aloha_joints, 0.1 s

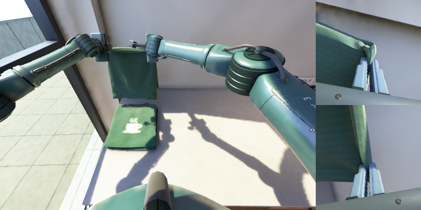R joints 99 -2 -102 47 -138 40 -19, 767 43 1205, 93 17 -33, 32 6 94, 6. L joints 85 36 -75 70 34 -44 -39, 769 252 1208, 95 1 -33, 33 1 95, 7. Torso joints 467. Base. Head 0 41. Camera 114 0 1402, 75 0 -66, 0 -100 0
[1.491, 0.624, -1.309, 1.218, 0.588, -0.769, -0.673, 0.06, 1.723, -0.029, -1.782, 0.820, -2.413, 0.689, -0.340, 0.06, 0.467, 0.000, 0.000, 0.000, -0.001, 0.722]

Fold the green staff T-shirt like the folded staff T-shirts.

[1.432, 0.591, -1.293, 1.153, 0.436, -0.663, -0.584, 0.05, 1.660, -0.050, -1.800, 0.742, -2.579, 0.576, -0.226, 0.04, 0.467, 0.000, 0.000, 0.000, -0.001, 0.723]
